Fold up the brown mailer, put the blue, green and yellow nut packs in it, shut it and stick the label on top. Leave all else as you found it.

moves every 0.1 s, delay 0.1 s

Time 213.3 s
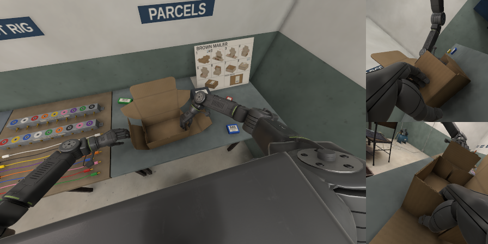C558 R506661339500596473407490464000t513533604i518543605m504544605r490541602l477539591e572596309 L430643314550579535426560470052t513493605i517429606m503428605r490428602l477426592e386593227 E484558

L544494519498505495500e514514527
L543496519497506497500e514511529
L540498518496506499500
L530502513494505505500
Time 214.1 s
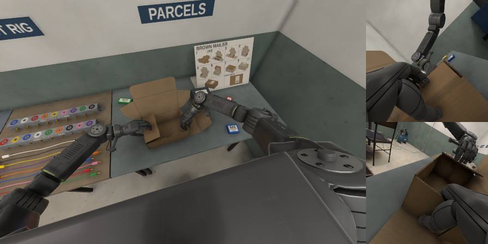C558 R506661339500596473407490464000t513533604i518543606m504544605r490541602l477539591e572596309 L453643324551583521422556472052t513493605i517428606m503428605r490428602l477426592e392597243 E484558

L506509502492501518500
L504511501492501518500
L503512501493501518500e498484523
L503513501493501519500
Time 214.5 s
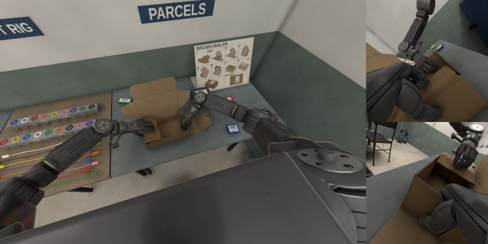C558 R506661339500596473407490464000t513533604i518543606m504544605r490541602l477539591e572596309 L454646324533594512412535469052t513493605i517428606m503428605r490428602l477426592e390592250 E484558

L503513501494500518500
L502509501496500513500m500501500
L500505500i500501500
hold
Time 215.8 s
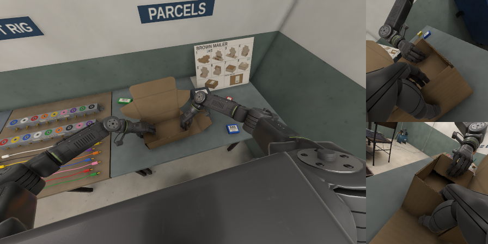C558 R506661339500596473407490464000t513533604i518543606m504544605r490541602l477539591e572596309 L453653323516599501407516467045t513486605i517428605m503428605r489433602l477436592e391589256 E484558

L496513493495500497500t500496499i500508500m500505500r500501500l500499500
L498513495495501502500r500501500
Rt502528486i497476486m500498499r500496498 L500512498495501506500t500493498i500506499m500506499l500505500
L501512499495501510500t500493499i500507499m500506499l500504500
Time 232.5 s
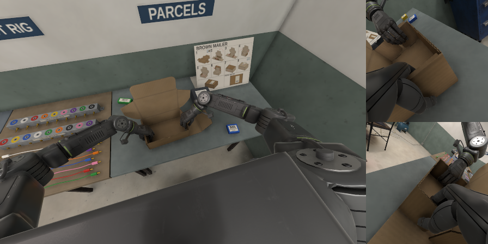C558 R507653339493599491407491463005t513529604i518547606m504547605r490544602l476543591e582594307 L451661322496599489406492467008t514471603i517451603m503449604r490450601l476449592e394587264 E484558

R522459514500505506500t500488500i499514499m500514500r500513500l500517501 Li500501500l501500500
R540478522500505506500t500493500e524484494
R553493529500505506500t500497500r500507500l501508500
R559499531500505506500
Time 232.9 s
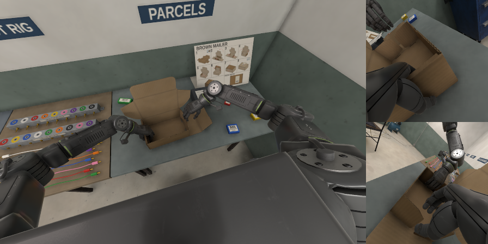C558 R515640344486599493406484469031t513518604i518561605m504561605r490558602l476561592e591588305 L451661322496599488406492467008t514471603i517451603m503449604r490450601l476449592e394587264 E484558

R559502531500505506500
R556506529500505506500
R541523523500504504500
R523540514
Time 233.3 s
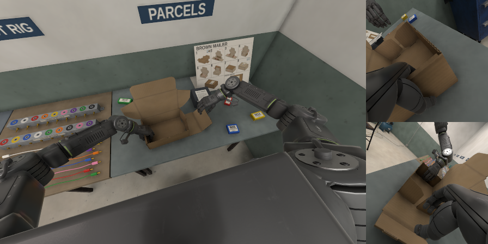C558 R534640354478597494406477474032t513517604i517562605m504562605r490562602l476564592e596585302 L451661321496599488406492467008t513471603i517451603m503449604r490450601l476449592e394588264 E484558

R503543504
R492533498
R490518497
hold
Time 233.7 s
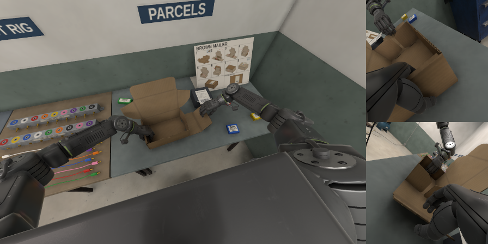C558 R535653356477597494406476475032t513517604i517562605m504562605r490562602l476564592e590591303 L451661321496599488406492467008t513471603i517452603m503449604r490450601l476449592e394587264 E484558

Lt500491498
hold
Lm500501500l500501500
Li500501500
Rt500506500i500496500m500495500r500495500l500496500 Lt501490497
Li500502500m500501500l501501500
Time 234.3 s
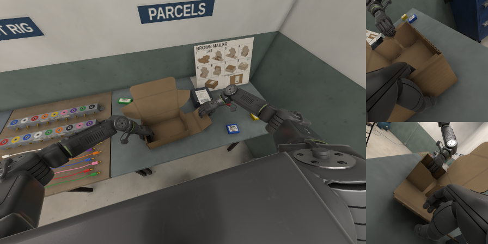C558 R535654356477597494406476475032t513517604i517562605m504562605r490562602l476564592e590591303 L451661321496599488406492467007t513471604i517451604m503450604r490450601l476450592e394587264 E484558

Rm500495500r500495500l501496500
Rt500504500i500496500m500495500r500495500l501495500
Rt500504500m500495500r500495500l500495500
R500500499i500496500m500495500r500495500l500495500
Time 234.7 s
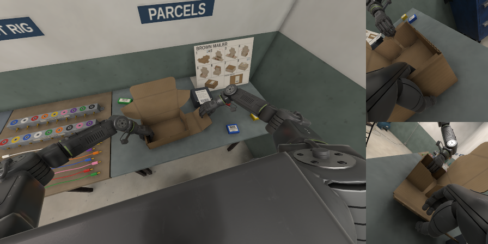C558 R535654356477597494406476475021t513523604i517558605m504556605r490556602l477559592e590591303 L451661321496599488406492467007t513470604i517452604m503451604r490450601l476451592e394587264 E484558

Rt500504500i500496500m500495500r500495500l500494500
Rt500504500m500495500r500495500l500494500
R500500500t500504500i500496500m500495500r500494500l500494500
Ri500496500m500495500r500494500l500494500
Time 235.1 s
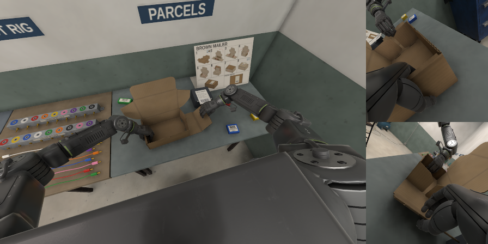C558 R535654356477597494406476475011t513527605i517553605m504549605r490549602l477551592e590591303 L451661321496599488406492467007t513470604i517452604m503451604r490450601l477451592e394587264 E484558

Rt500499500m500500499r500498500l500494500
Ri500496500r500500499
Ri500496500
Ri500496500
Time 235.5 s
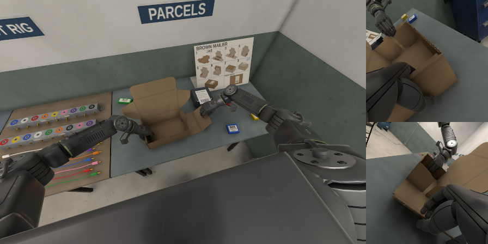C558 R535654356477597494406476475010t513526605i517548605m504549605r490547603l476544592e590591303 L451661322496599488406492467006t513470604i517452604m503451604r490450601l477451592e394587264 E484558

Ri500497500
Rt501513496i500496498m500498499r500498499l500501500
Rt502524491i499491495m500495498r500497499
Rt503530486i499486493m500493497r500496499
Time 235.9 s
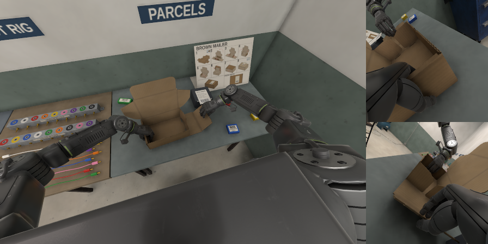C558 R535654356477597494406476475007t513528604i518546605m504548605r490547602l476544592e590591303 L451661321496599488406492468006t513470604i517452604m503451604r490450601l477451592e394587264 E484558

Rt503524489i499485493m500492497r501495498
Rt503521490m500491496r501493497 Lt501490497i500503499m500501500l500501500
Ri499484493
hold
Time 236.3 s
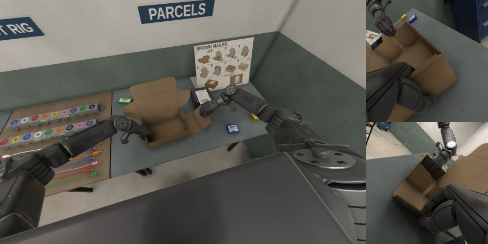C558 R534653356476597494406475475001t513534603i517546605m503549605r490548602l476545592e590591303 L451661322496599488406492468006t513470604i517452604m503451604r490450601l476452592e395588264 E484558

R500500500
R497497499
R495494498500500497500e504494502
R493492498501500497500e505493502
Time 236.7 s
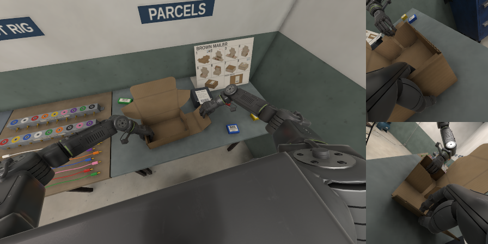C558 R534653356476597494406475475000t513533603i522544605m503547604r490547602l476545592e590591303 L451661322496599488406492468006t513470604i517452604m503451604r490450601l476452592e394588264 E484558

R490488498501500496500
R487484497501500495500
R482477495502500492500
R476470492504500487500t503522489i495488493m501496497l501499499
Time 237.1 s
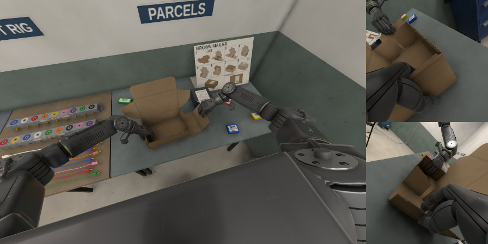C558 R531649355480598495406479475000t513533603i521543604m503545604r490546601l476545592e591589303 L451661322495599488406492468006t513470604i517452604m503451604r490450601l476452592e394587264 E484558

R469465488506500483500
R462464485507500481500
R455466483508501482500m500497499l502496499
R450470481508501485500
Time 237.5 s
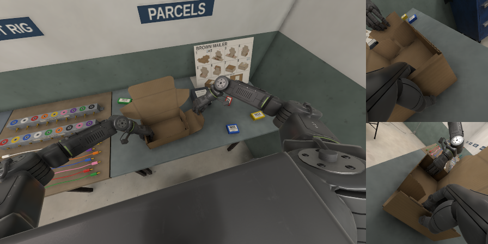C558 R522639352498600500404498473000t513533603i521542604m504545603r490546601l477547592e593583306 L451661321496599488406492467006t513470604i517452604m503451604r490450601l476452592e394587264 E484558

R446476479508501489500
R445484479506501493500
R455491483504501497500e473501514
R471496489
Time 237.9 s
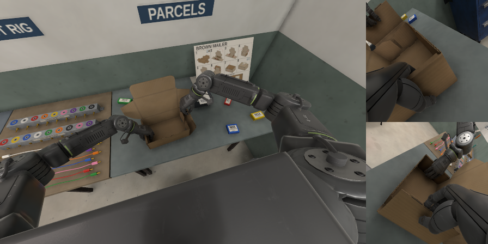C558 R506630346514599509405515474000t513533603i521542603m504545603r490546602l477548593e584581313 L451661321495599488406492468006t513470604i517452604m503451604r490450601l476452592e394587264 E484558

Rt504522490l502492497
hold
Ri496488494
hold
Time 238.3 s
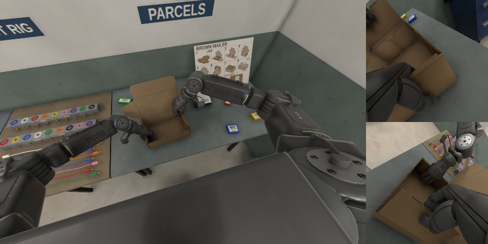C558 R499629343515598511405517475000t513532603i521542603m504545603r490546602l477548593e580582315 L451661322495599487406491468006t513470604i517452604m503451604r490450601l476452592e394588264 E484558

Rt503517493i497490495m500498499r501496498l501495499
Rt501506498i502496498m500499500r500499499l501498499
Rt501500500i505500500m500501500r500501500l500501500
Rt500499500i504501500m500502500r500501500l500501500
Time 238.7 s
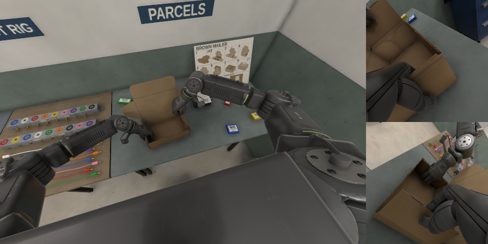C558 R499629343515598511405517475000t513532603i516542604m504545603r490546602l477549593e580582315 L451661322495599487406491468006t513470604i517452604m503451604r490450601l476452592e394588264 E484558

Rt500499500i502502500m500502500r500502500l500502500
Rt500499499i501503500m500503500r500503500l500502500
Rt500496499i502508500m500506500r500508500l501504499
Rt500488500i501514501m500512501r500509500l499514498
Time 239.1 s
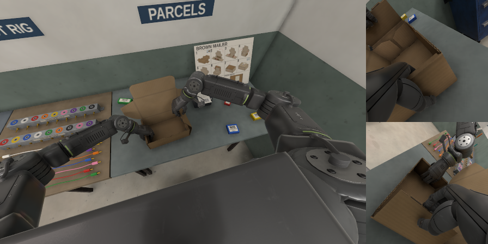C558 R499630343514598511405516475005t513528604i520544604m504547604r490549602l478552593e580582315 L451661321495599488406491468006t513470604i517452604m503451604r490450601l476452592e394588264 E484558

Rt500481501i500519502m500515502r500513500l499517498
Rt500476500i498520502m500517502r500515501l500516500
Rt500479499m500513501r500512501
Rt500486498i497507500r500509500l500503500
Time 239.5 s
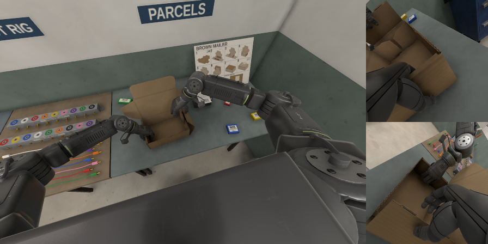C558 R499630343514598511404516475042t513509604i521564606m504563605r490563602l477570592e580582315 L451661321495599488406491468006t513470604i517452604m503451604r490450601l476452592e394588264 E484558

Rt500501500l499501499
Rt500508501
R501498500500500501500t500509502m500501500
R508489499501499507500t500507501l500501500
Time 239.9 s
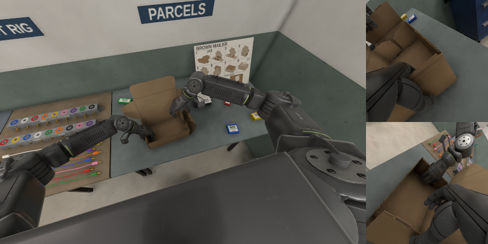C558 R499630343514598511404516475058t513501604i518571606m504571606r490572602l477573592e580582315 L451661321495599488406491468006t513470604i517452604m503451604r490450601l476452592e394588264 E484558

R518479498501498515500t500506501 Lt500490497
R531476501500498521500t500503500
R542481505500499522500t500500499
R553492512499501521500t500499500
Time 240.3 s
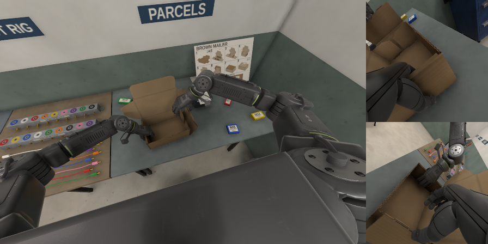C558 R503624343501599512404504474051t513508605i518571606m504571606r490572602l477574591e589580311 L452661321495599488406492468006t513470604i517451604m503451604r490450601l476452592e395588264 E484558

R560503517499502518500
R565510521498503517500
R567513522498504516500
R567513523498504516500
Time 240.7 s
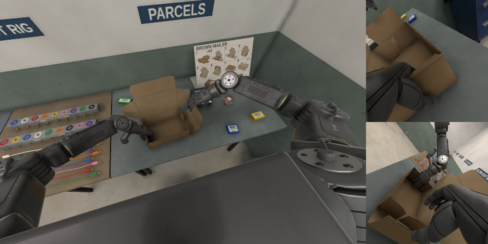C558 R521623348478597511405481475052t513507605i518571606m504571606r490572602l477574591e603578299 L451661322495599487406491468006t513470604i517451604m503451604r490450601l476452592e394588264 E484558

R562515521498504515500
R542525515497501514500e497513495
R520537507496498512500
R503547502496496510500 Lt501490496
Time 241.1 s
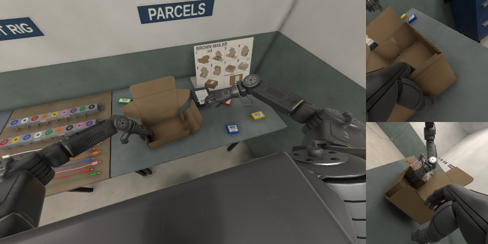C558 R542630355459591509410461479052t513507605i518571606m504571606r490572602l477574591e606581293 L451661322495599487406491468006t513470604i517452604m503451604r490450601l476452592e394588264 E484558

R494547499496495509500
R480533494496495509500
R466516489496495510500 Lt501490497
R456503486496495510500
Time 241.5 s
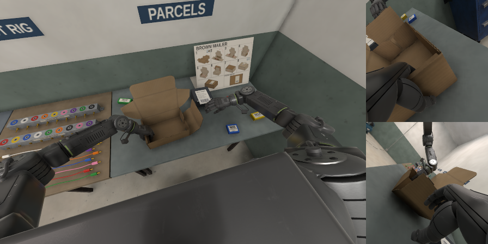C558 R541643354449586502416451477052t513507605i518571606m504571606r490572602l477574591e599590296 L451661321495599487406491468006t513470604i517452604m503451604r490450601l476452592e394587264 E484558

R453497485495495510500e483513504
R453493485495495509500e483511505
R453492485494495507500e483509506
R454493486494495505500i500501500e482509507
